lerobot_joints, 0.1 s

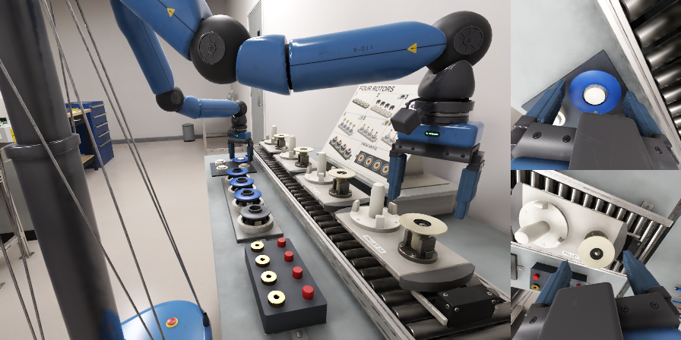R joints 23 40 55 0 -95 -54, 615 -443 138, 0 0 -100, 51 -86 0, 84. L joints 31 12 73 0 -85 15, 441 433 -15, 0 0 -100, 72 -70 0, 94. Torso joints 845. Base. Camera 282 -776 322, 17 93 -31, 98 -19 -3
{"right_j1.pos": 23.1, "right_j2.pos": 40.0, "right_j3.pos": 55.4, "right_j4.pos": 0.2, "right_j5.pos": -95.3, "right_j6.pos": -53.8, "right_grip.pos": 89, "left_j1.pos": 31.1, "left_j2.pos": 11.6, "left_j3.pos": 73.2, "left_j4.pos": 0.0, "left_j5.pos": -84.8, "left_j6.pos": 14.8, "left_grip.pos": 100, "t1.pos": 845.0, "forward.pos": 0.0, "left.pos": 0.0, "turn_left.pos": 0.0}

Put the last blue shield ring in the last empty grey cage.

{"right_j1.pos": 23.1, "right_j2.pos": 40.0, "right_j3.pos": 55.4, "right_j4.pos": 0.2, "right_j5.pos": -95.4, "right_j6.pos": -53.8, "right_grip.pos": 89, "left_j1.pos": 31.1, "left_j2.pos": 11.6, "left_j3.pos": 73.3, "left_j4.pos": 0.0, "left_j5.pos": -84.9, "left_j6.pos": 14.8, "left_grip.pos": 73, "t1.pos": 845.0, "forward.pos": 0.2, "left.pos": 0.1, "turn_left.pos": 0.0}
